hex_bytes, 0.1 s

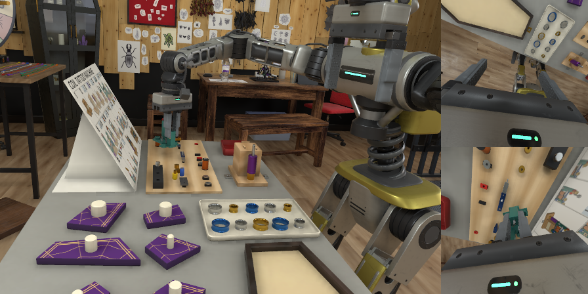R -127 294 1040, 0 100 0, -73 0 -68, 17. L 217 64 565, 0 100 0, -35 0 94, 110. Base. Camera 383, 2 30 95, 100 -7 0

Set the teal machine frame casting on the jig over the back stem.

8797CB7CF7FE800669FEE800800800800800800000800800800
